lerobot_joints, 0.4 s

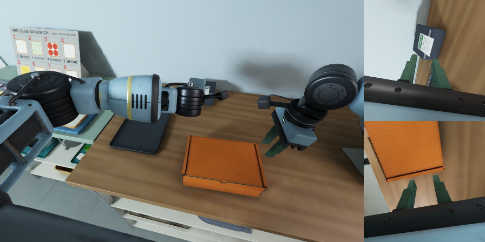R joints 119 45 -94 108 97 -82 -30, 478 -177 126, 1 14 -99, 100 5 1, 35. L joints 110 22 -97 96 24 -69 -2, 665 48 150, 87 -7 -48, -48 2 -88, 30. Torso joints 438. Base. Camera 175 17 492, 69 14 -71, 20 -98 0
{"right_j1.pos": 118.6, "right_j2.pos": 44.9, "right_j3.pos": -93.9, "right_j4.pos": 108.0, "right_j5.pos": 97.1, "right_j6.pos": -81.6, "right_j7.pos": -30.3, "right_grip.pos": 31, "left_j1.pos": 110.0, "left_j2.pos": 21.8, "left_j3.pos": -96.9, "left_j4.pos": 95.9, "left_j5.pos": 24.3, "left_j6.pos": -68.7, "left_j7.pos": -2.0, "left_grip.pos": 27, "t1.pos": 438.4, "forward.pos": 0.0, "left.pos": 0.0, "turn_left.pos": 0.0}

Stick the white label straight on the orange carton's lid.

{"right_j1.pos": 118.7, "right_j2.pos": 45.0, "right_j3.pos": -93.8, "right_j4.pos": 108.1, "right_j5.pos": 97.2, "right_j6.pos": -81.6, "right_j7.pos": -30.3, "right_grip.pos": 31, "left_j1.pos": 107.7, "left_j2.pos": 18.1, "left_j3.pos": -97.6, "left_j4.pos": 85.2, "left_j5.pos": 19.4, "left_j6.pos": -62.5, "left_j7.pos": -2.4, "left_grip.pos": 27, "t1.pos": 437.9, "forward.pos": 0.0, "left.pos": -0.2, "turn_left.pos": 0.0}
